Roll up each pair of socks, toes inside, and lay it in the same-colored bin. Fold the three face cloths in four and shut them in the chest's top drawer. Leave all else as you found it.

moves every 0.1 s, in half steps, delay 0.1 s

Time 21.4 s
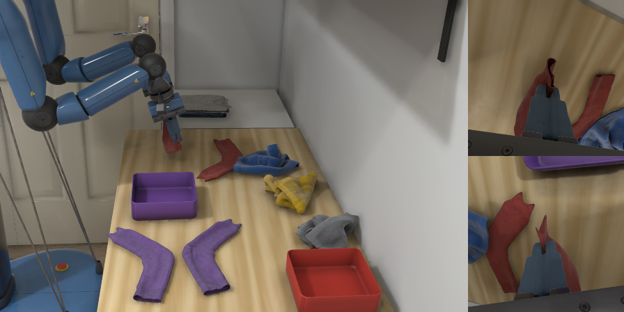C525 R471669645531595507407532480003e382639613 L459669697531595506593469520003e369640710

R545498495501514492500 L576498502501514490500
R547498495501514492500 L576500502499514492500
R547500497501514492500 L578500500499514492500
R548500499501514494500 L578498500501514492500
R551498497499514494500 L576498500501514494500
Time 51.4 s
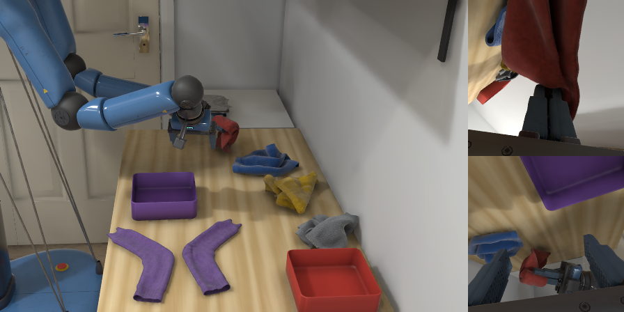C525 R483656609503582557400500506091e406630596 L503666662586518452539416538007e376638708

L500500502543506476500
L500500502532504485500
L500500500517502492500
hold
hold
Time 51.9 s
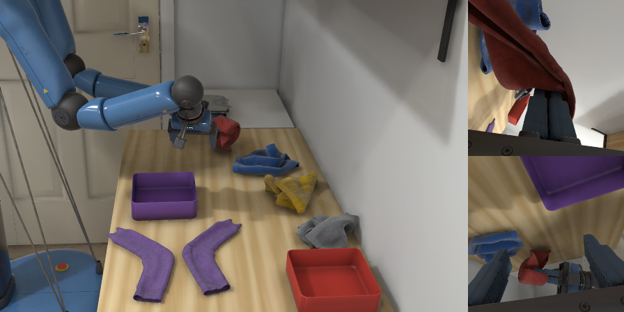C525 R483656609503582557400500506091e406630596 L503667663587519454526404510007e376638708

hold
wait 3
L500498498500498500500
L502498496502496498500
L507498495502494496500
L507496493502492496500
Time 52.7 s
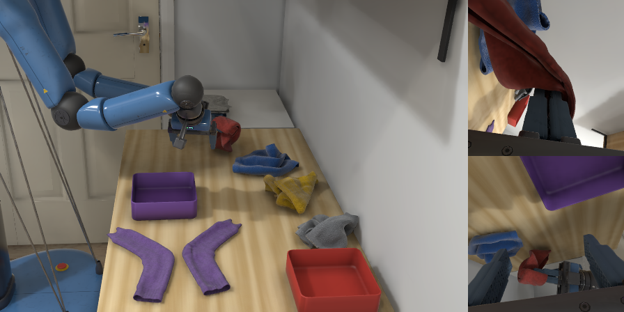C525 R483656609503582557400500506091e406630596 L503666662587518455525404510007e376638708

L507496491503490494500
L509496491503490494500
L509496493505492494500
L509496493505492494500
L507498493505492494500
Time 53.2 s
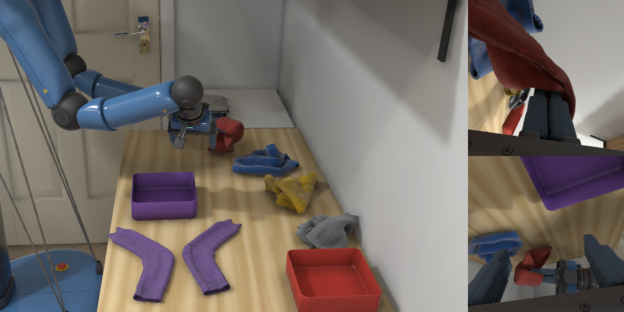C525 R483656609503582557400500506091e406630596 L506666660592515463520402509007e378637706

L507496493507492495500
L507494495507490493500
L507496495507490493500
L505496494507492495500
L505496494507492493500
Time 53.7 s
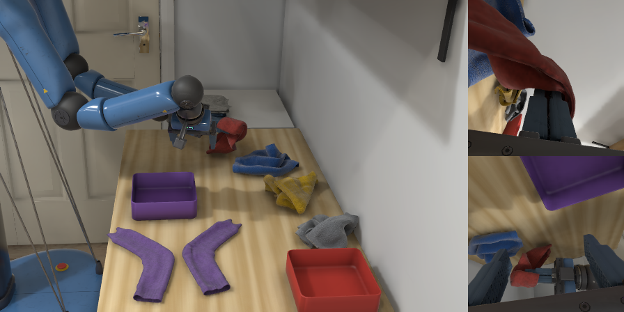C525 R483656609503582557400500506091e406630596 L508665658596511473513401505007e381636703

L507498495509492493500
L506494497509492493500
L504494496511492491500
L502496496515494490500
L504496496523496488500
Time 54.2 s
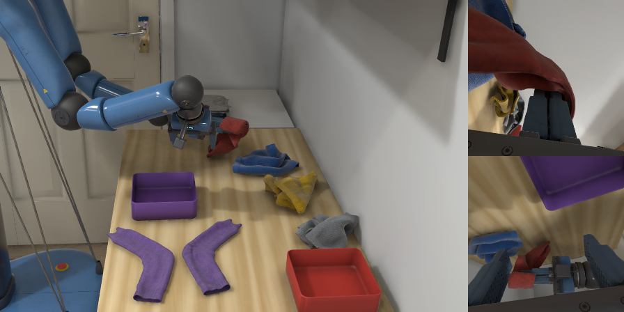C525 R483656609503582557400500506091e406630596 L509664657598506481506400496007e383635700

L504496496530496487500
L504496496536496484500
L504496498544498483500
L504494498548500479500
L502496498553502477500
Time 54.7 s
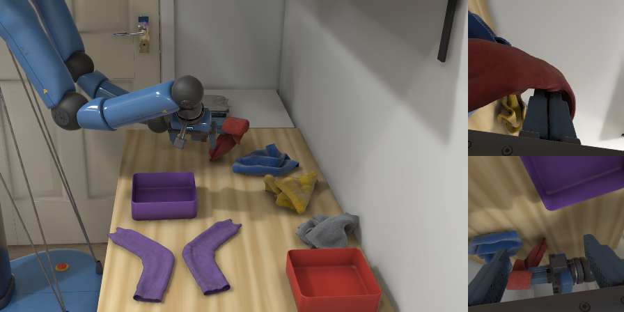C525 R483656609503582557400500506091e406630596 L511663656599497484492408463007e387633698

L502496496557502478500
L504496498559504476500
L504496498559506474500
L502496500559506474500
L500496498549506477500
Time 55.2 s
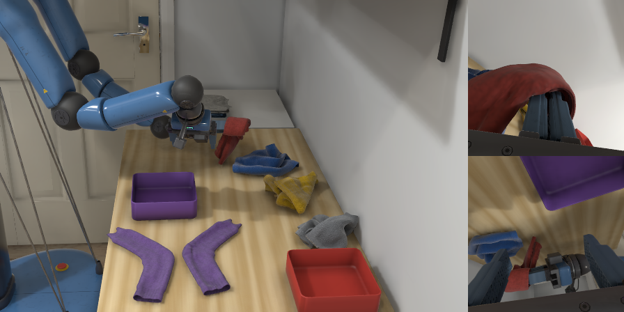C525 R483656609503582557400500506091e406630596 L512662655596485475471445421006e392631698

L500498500534506483500
L500498500517504492500
L500498500
hold
hold
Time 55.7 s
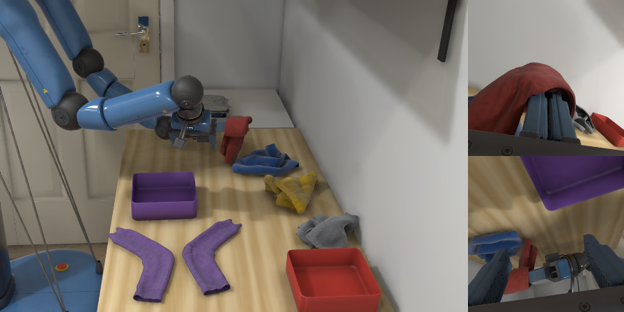C525 R483656609503582557400500506091e406630596 L512662655593482469464467413006e394630698

hold
hold
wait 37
L500500500502500498500
L496500502510502497500
L494498503521504494500
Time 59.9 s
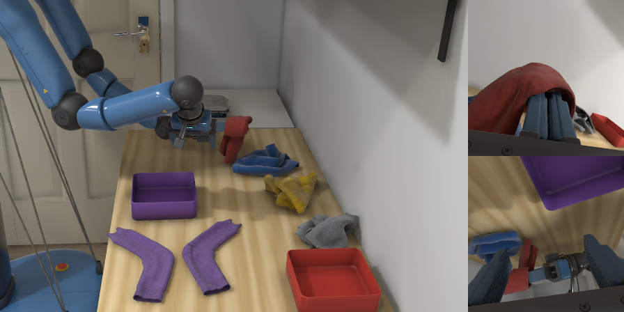C525 R483656609503582557400500506091e406630596 L512662655593482468464468412006e393630699

L490498503533506489500
L485500504542508486500
L483500506546508485500
L483500504548506485500
L483498504548506483500
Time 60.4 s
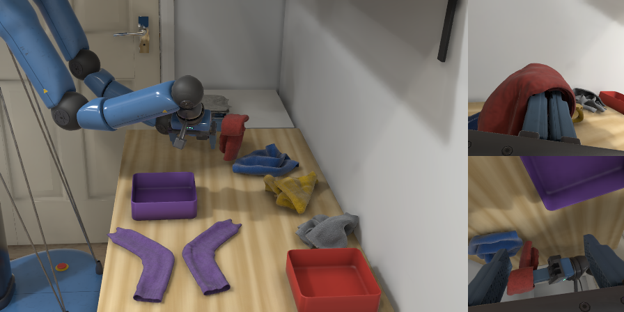C525 R483656609503582557400500506091e406630596 L509662656589484458457500410006e389633702

L483500504550506483500
L483500504550504485500
L483498506548502483500
L483498504548502483500
L485500504550500483500
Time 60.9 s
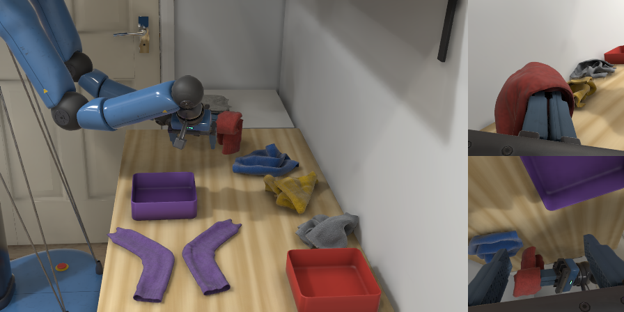C525 R483656609503582557400500506091e406630596 L504661658585494448458552425006e381637707

L485500506550500481500
L483498506550498481500
L483500506550496483500
L483498504550498481500
L483498504550498481500
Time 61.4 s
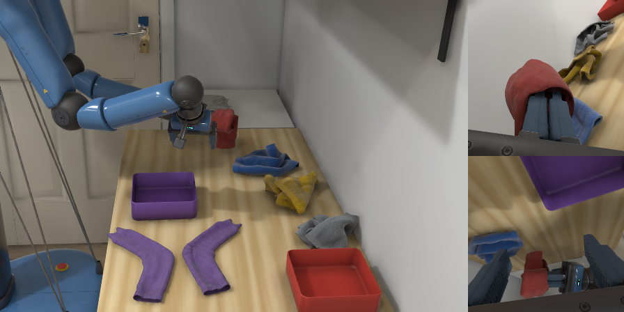C525 R483656609503582557400500506091e406630596 L500662659586505450471587459006e373639709

L483500504548496481500
L487500505540496484500
L492500503527496489500
L496500502515498494500
L498498500
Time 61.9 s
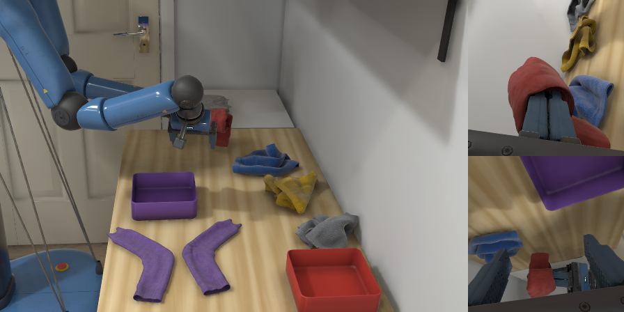C525 R483656609503582557400500506091e406630596 L496662660589510455485599493006e369640709

hold
hold
hold
hold
hold
